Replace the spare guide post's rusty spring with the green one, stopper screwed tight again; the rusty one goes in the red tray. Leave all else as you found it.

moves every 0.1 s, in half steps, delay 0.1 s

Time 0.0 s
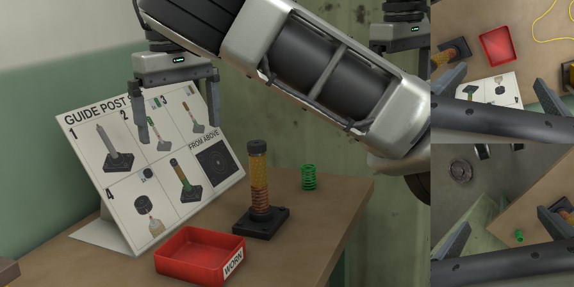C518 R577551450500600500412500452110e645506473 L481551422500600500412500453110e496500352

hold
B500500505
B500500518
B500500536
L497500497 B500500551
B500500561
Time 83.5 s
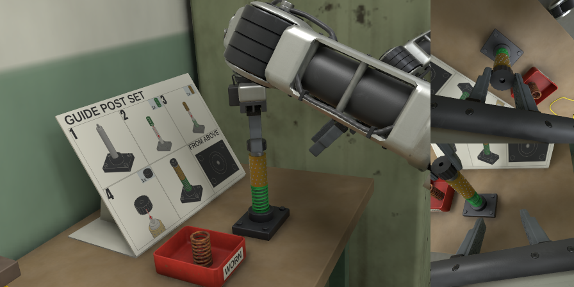C518 R542578469432571519527500596058e641525493 L513572457500600500480500402036e513515385

L497502501500612500500
L497502501500612500500
L497502501500612500500e494512500
L499502502500612500500
L499502502500612500500
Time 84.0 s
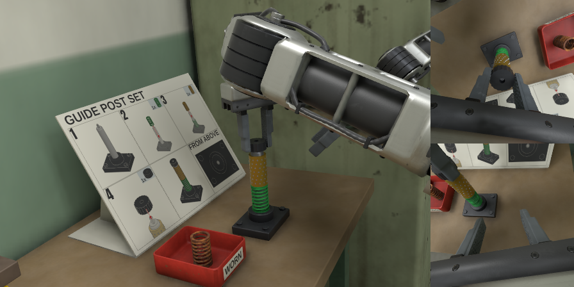C518 R542578469432571519527500596058e641525493 L513572457500600500405500468036e511519385

L499502502500612500500e497510501
L499502502500612500500
L499502502500612500500
L499502502500612500500e497508501
L499502502500612500500
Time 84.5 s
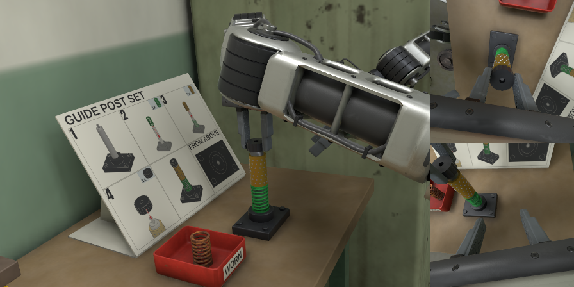C518 R542578469432571519527500596058e641525493 L512572457500600500425500566036e510522385

L499502502500612500500
L499502502500612500500e499506502
L499502502500612500500
L499502502500612500500
L500502500500612500500e497508501
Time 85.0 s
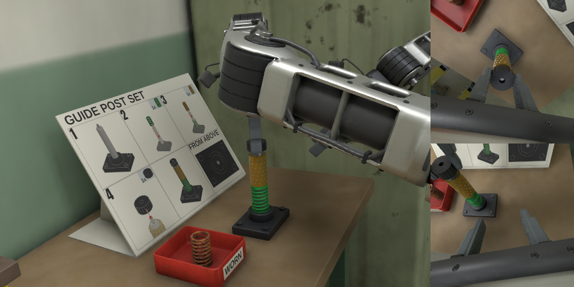C518 R542578469432571519527500596058e641525493 L512572457500600500529500596036e509525385

L500502500500612500500
L500502500500612500500
L500502500500604500500e499504502
L500502500500566500500
hold
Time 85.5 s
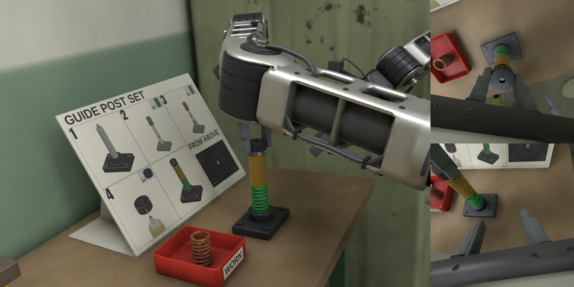C518 R542578469432571519527500596058e641525493 L513572457500600500593500536036e509526385

hold
hold
L500502500500454500510
L500502500500408500508
L500502500500388500500e502492501
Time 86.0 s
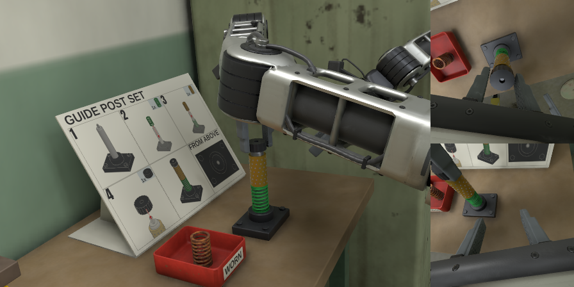C518 R542578469432571519527500596058e641525493 L513572457500600500584500555045e509526385

L500498500500388500500
L500498500500388500500
L500500500500388500500e503490499
L500500500500388500500
L500498500500388500500
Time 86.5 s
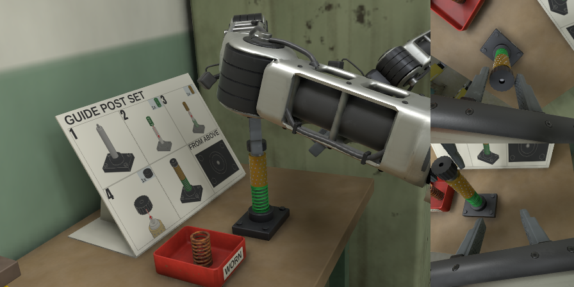C518 R542578469432571519527500596058e641525493 L512572457500600500494500600044e509524385

L500500500500388500500e504490500
L500500500500388500500
L500500500500388500500e504488500
L500500500501388498500
L500500500500388500500
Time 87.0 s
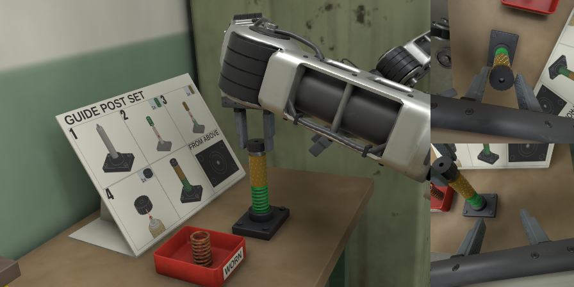C518 R542578469432571519527500596058e641525493 L512572457500600500411500545044e510521385

L500500500500390500500e506488502
L502500501500390500500
L500500500500388500500
L500500500500388500500e506486500
L500500500500388500500
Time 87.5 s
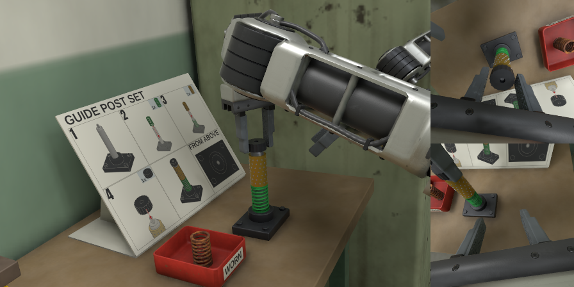C518 R542578469432571519527500596058e641525493 L512572457500600500416500445044e511519385

L500500500500388500500
L500500500500388500500e508486497
L500500500502388501500
L500500500500388500500
L500500500500388500500e508488501
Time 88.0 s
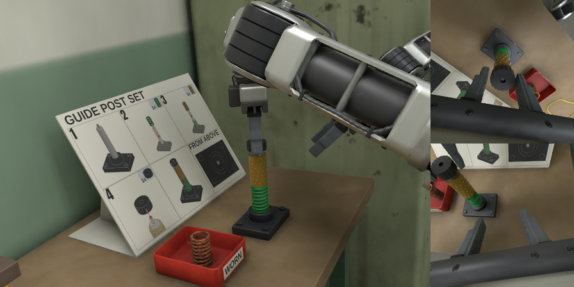C518 R542578469432571519527500596058e641525493 L513572457500600500505500400044e513515385

L500500500500390500500
L500498500500390500500e511482500
L500500500500396500500
L500500500502434501500
L500500500500476500500
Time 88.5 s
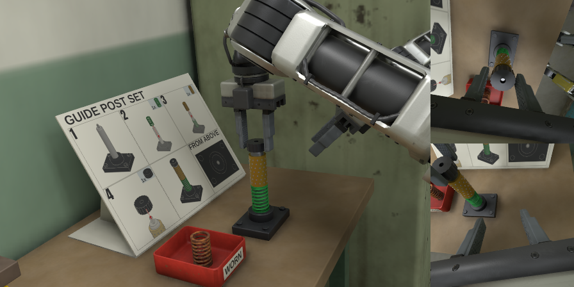C518 R542578469432571519527500596058e641525493 L513572457500600500586500449044e515512386

hold
hold
L500500500500548500460
L500500500500594500460e493510497
L498502499500610500464
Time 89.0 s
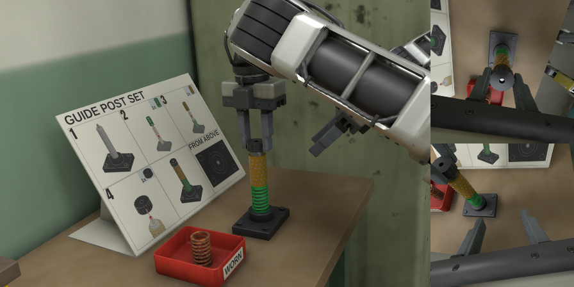C518 R542578469432571519527500596058e641525493 L513572457500600499567500426036e515513385

L497502501500612500500
L497502501500612500500e494512500
L497502501500612500500
L497502501500612500500
L497502501500612500500e494512500
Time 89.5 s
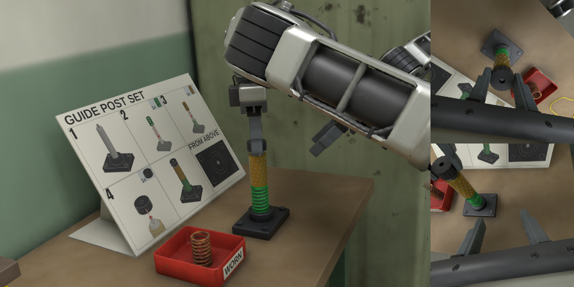C518 R542578469432571519527500596058e641525493 L513572457500600500480500402036e513515385

L497502501500610500500
L497502501500610500500
L497502503500612500500e496512500
L498502504500612500500
L498502504500612500500
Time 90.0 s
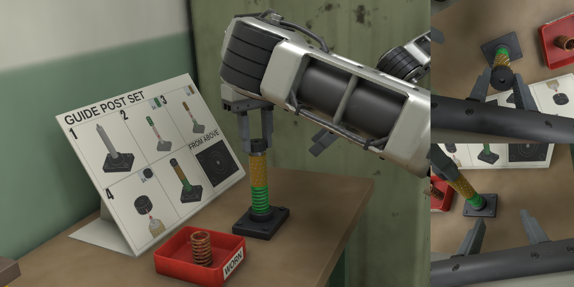C518 R542578469432571519527500596058e641525493 L513572457500600500405500468036e511519385

L498502504500612500500e497508501
L498502504500612500500
L499502502500612500500
L499502502500612500500e497510501
L499502502500612500500
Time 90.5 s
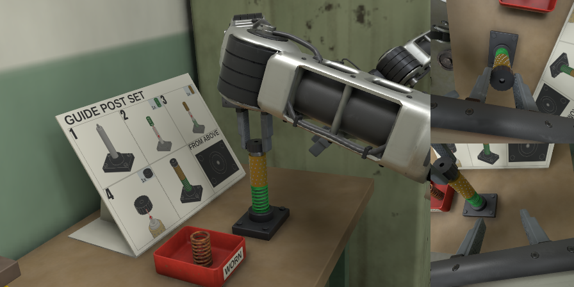C518 R542578469432571519527500596058e641525493 L512572457500600500425500566036e510522385

L501502503500612500500
L501502503500612500500e499506502
L501502503500612500500
L501502503500612500500
L500502500500612500500e498506504
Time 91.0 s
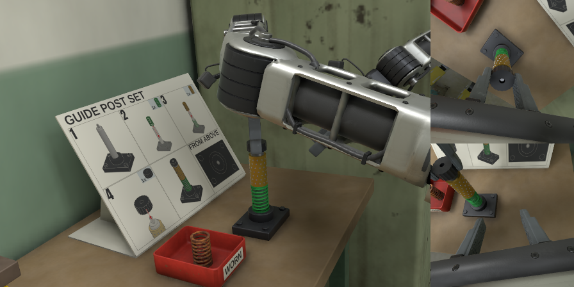C518 R542578469432571519527500596058e641525493 L512572457500600500519500598036e509524385

L500502500500612500500
L500502500500612500500
L500502500500604500500e499506502
L500502500500566500500
hold
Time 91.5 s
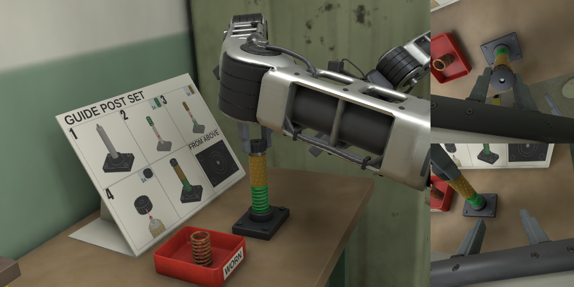C518 R542578469432571519527500596058e641525493 L513572457500600500592500539036e509526386

hold
hold
L500502500500454500510
L500502500500408500508
L500502500500390500500e502490501
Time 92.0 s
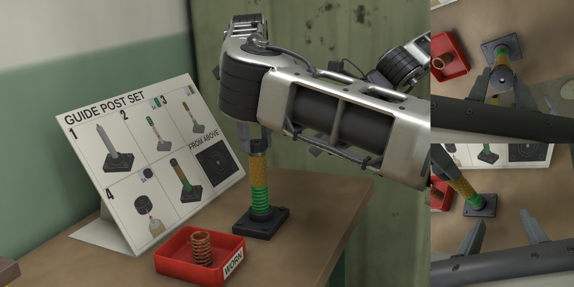C518 R542578469432571519527500596058e641525493 L513572457500600500583500555046e509526386

L500498500500388500500
L500498500500388500500
L500500500500388500500e503492499
L500500500500388500500
L502498501500388500500
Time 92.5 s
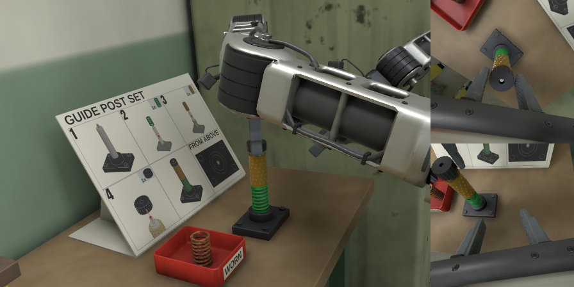C518 R542578469432571519527500596058e641525493 L512572457500600500494500600044e509524385

L500500500500388500500e503490499
L500500500500388500500
L500500500500388500500e504488500
L500500500500388500500
L500500500500390500500
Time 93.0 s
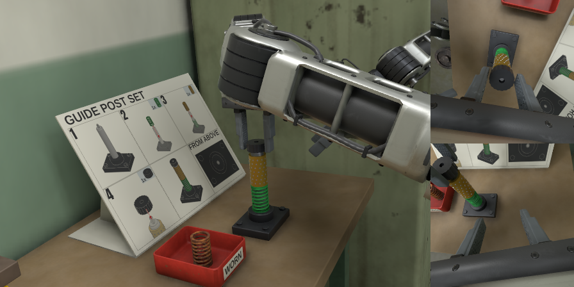C518 R542578469432571519527500596058e641525493 L512572457500600500406500535044e510521385

L500500500500390500500e504488500
L500500500500388500500
L500500500500388500500
L500500500500388500500e507486499
L500500500502388501500
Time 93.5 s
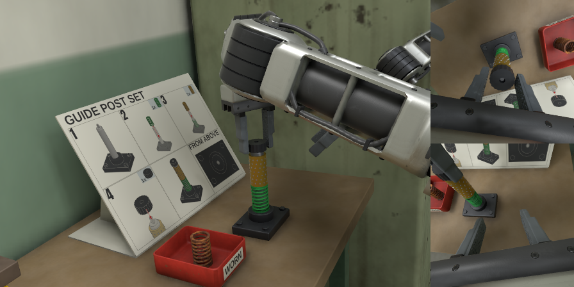C518 R542578469432571519527500596058e641525493 L512572457500600499416500446044e511520385

L500500500502388501500
L500500500501388498500e506488500
L500500500501388498500
L500500500500390500500
L500500500500390500500e508484501
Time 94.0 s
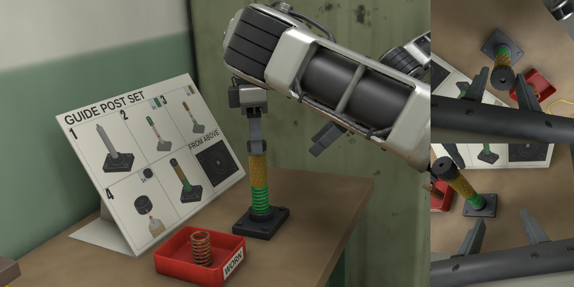C518 R542578469432571519527500596058e641525493 L513572457500600500505500400044e513516385

L500498500500388500500
L500500500500388500500
L500500500500396500500e510488502
L500500500500434500500
hold
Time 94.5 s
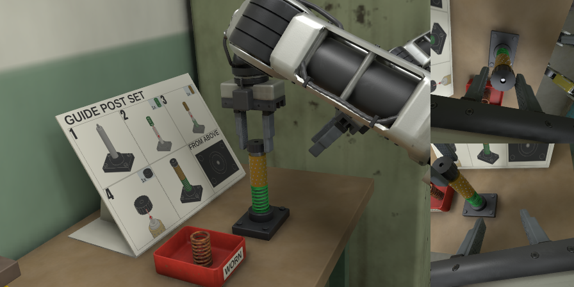C518 R542578469432571519527500596058e641525493 L512572457500600500586500449044e515512385

hold
hold
L500500500500546500460
L500500500500592500460e492510499
L498500499500610500464
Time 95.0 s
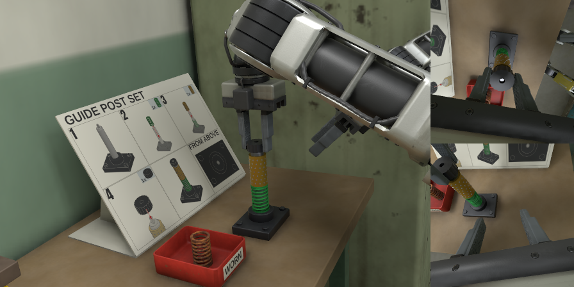C518 R542578469432571519527500596058e641525493 L513572457500600500575500433035e515512385

L497500501500612500500
L497500501500612500500e494512500
L497500501500612500500
L497500501500612500500
L497500501500612500500e494512498
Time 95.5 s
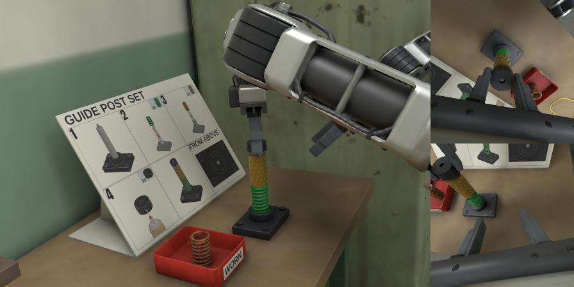C518 R542578469432571519527500596058e641525493 L513572457500600500480500402036e512516385

L497500501500612500500
L497500501500612500500
L497502503500610500500e496510498
L498502504500610500500
L498502504500612500500
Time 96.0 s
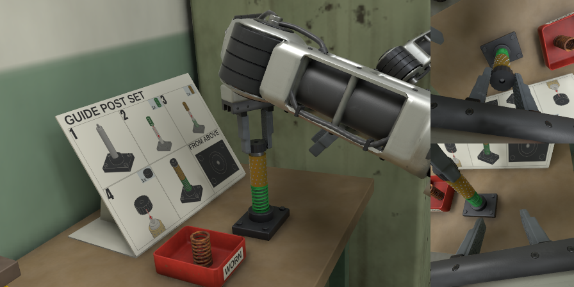C518 R542578469432571519527500596058e641525493 L513572457500600500405500468036e511519385

L498502504500612500500e498508499
L499502502500612500500
L499502502500612500500
L499502502500612500500e497508501
L499502502500612500500
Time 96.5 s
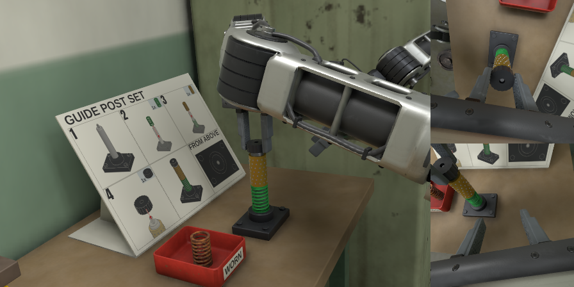C518 R542578469432571519527500596058e641525493 L512572457500600500432500573036e509522385

L501502503500612500500
L501502503500612500500e499508502
L501502503500612500500
L501502503500612500500
L500502500500612500500e498506504
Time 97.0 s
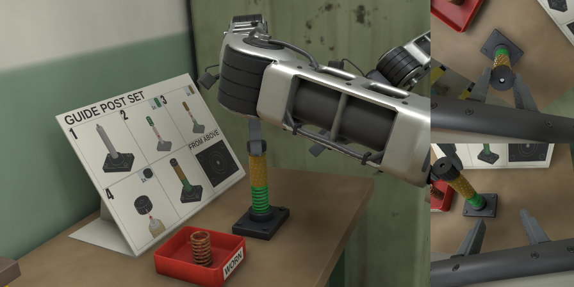C518 R542578469432571519527500596058e641525493 L512572457500600500529500596036e509525385

L500502500500612500500
L500502500500612500500
L500502500500604500500e499504502
L500502500500566500500
L500502500500524500500
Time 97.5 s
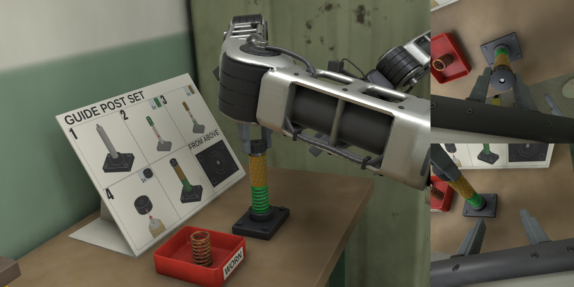C518 R542578469432571519527500596058e641525493 L513572457500600500593500536036e509526386

hold
hold
L500502500500454500510
L500502500500408500508
L500500500500390500500e503490499
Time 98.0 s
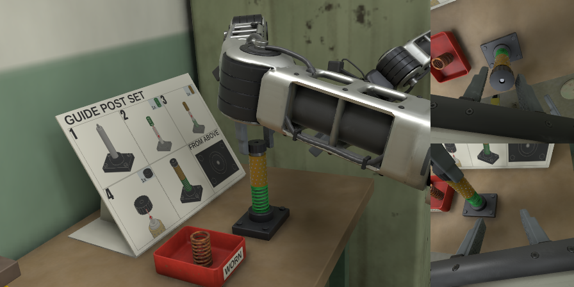C518 R542578469432571519527500596058e641525493 L513573457500600500583500555045e509526386

L500498500500388500500
L500498500500388500500
L500500500500388500500
L500500500500388500500e503488499
L500500500500388500500
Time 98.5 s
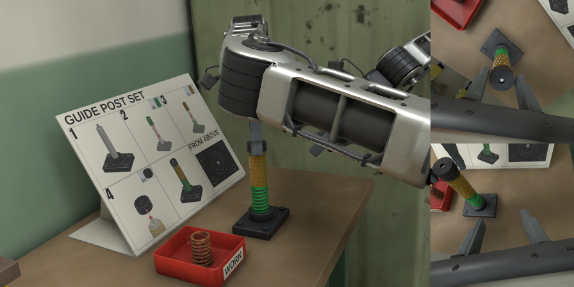C518 R542578469432571519527500596058e641525493 L512573457500600500494500600044e509525385

L500500500500388500500
L500500500500388500500e504488500
L500498500500388500500
L500498500500388500500
L500500500500388500500e504490500
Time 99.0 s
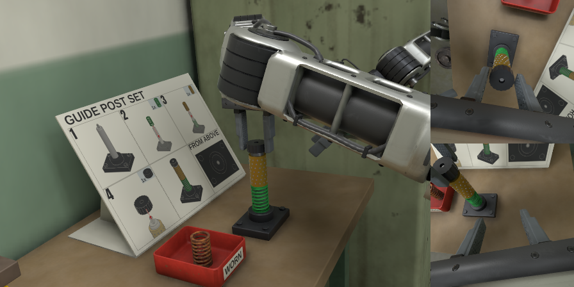C518 R542578469432571519527500596058e641525493 L512572457500600500407500535044e510522385

L500500500500388500500
L502500501500390500500
L500500500500390500500e504488500
L500500500500388500500
L500500500500388500500
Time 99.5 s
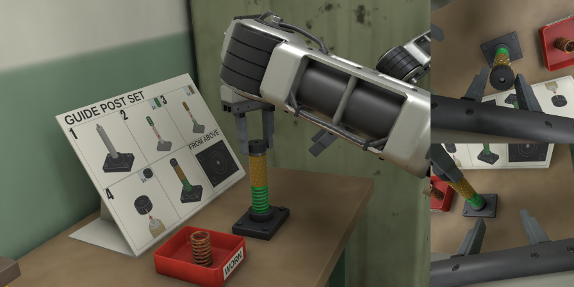C518 R542578469432571519527500596058e641525493 L512572457500600500416499446044e511519385

L500502500500388500500e507488499
L500500500500388500500
L500498500500388500500
L500500500502388501500e507484499
L500500500502388501500
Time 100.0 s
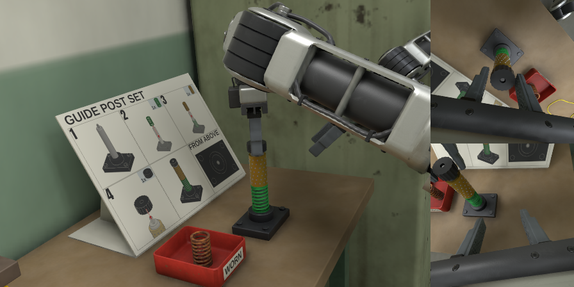C518 R542578469432571519527500596058e641525493 L512573457500600500516500401044e513516385

L500500500500390500500
L500500500501390498500e508486501
L500500500500396500500
L500498500500434500500
L500500500500476500500
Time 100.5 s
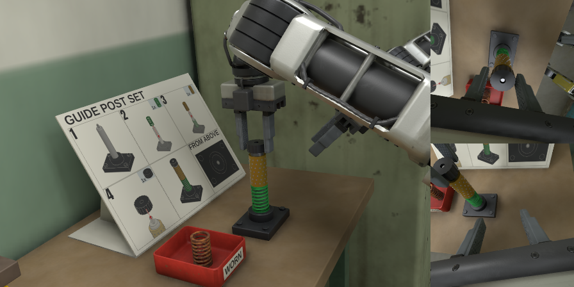C518 R542578469432571519527500596058e641525493 L513573457500600500586500448044e515513385

hold
hold
L500500500500546500460
L500500500500594500460e494508500
L497500501500612500464
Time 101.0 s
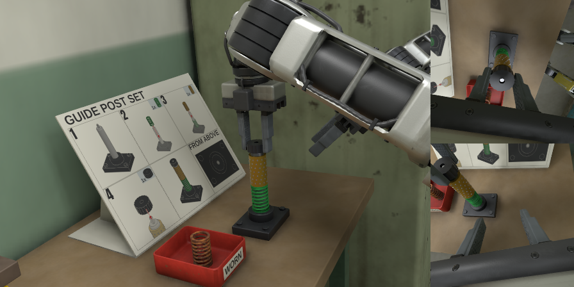C518 R542578469432571519527500596058e641525493 L513573457500600500575500433036e514513385

L497500501500612500500
L497500501500610500500e493512497
L497500501500612500500
L499500502500612500500
L499500502500612500500e494512498
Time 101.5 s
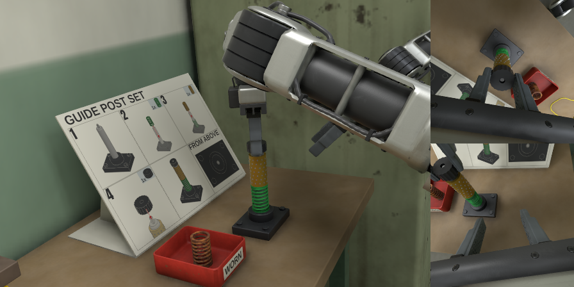C518 R542578469432571519527500596058e641525493 L513573457500600500480500402036e512516385

L499500502500612500500
L499502502500612500500e496510500
L499502502500612500500
L499502502500612500500
L499502502500612500500e497510501
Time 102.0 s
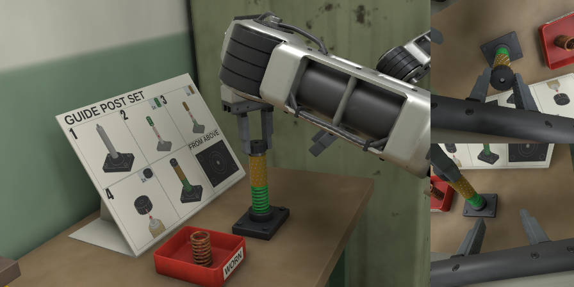C518 R542578469432571519527500596058e641525493 L513573457500600500405500468036e511520385

L499502502500606500500
L499502502500580500500
L499502502500554500500
L499500502500540500500
L499502502500536500500
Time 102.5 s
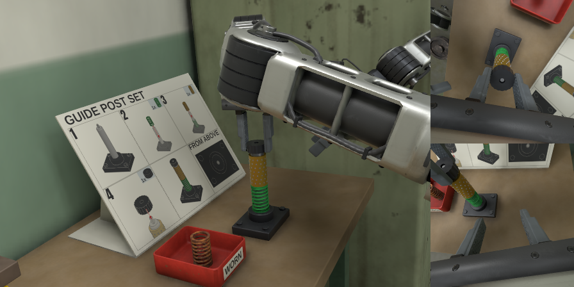C518 R542578469432571519527500596058e641525493 L513573457500600500409500542036e510522385

L499502502500536500500e501498503
L499502502500540500500
L499502502500548500500
L499500502500558500500
L499500502500562500500
